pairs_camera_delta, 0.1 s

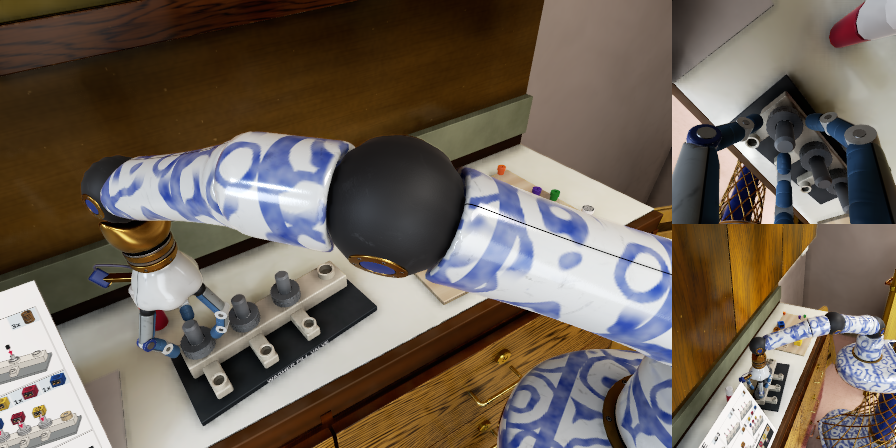R -213 158 609, 10 78 62, 54 -56 62, 55, tips 0 -36 147, 31 18 146, -30 18 146. Base. Camera 562, -9 -78 -62

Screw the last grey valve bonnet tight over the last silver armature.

position x=+0 y=+1 z=+2 rotation rx=-2.6 ry=-21.5 rz=-17.0 grip=+1 thumb thumb_x=+0 thumb_y=+0 thumb_z=+0 index index_x=+0 index_y=+0 index_z=+0 middle middle_x=-1 middle_y=+0 middle_z=+0 | base forward=+0 left=+0 turn_left=+0.0
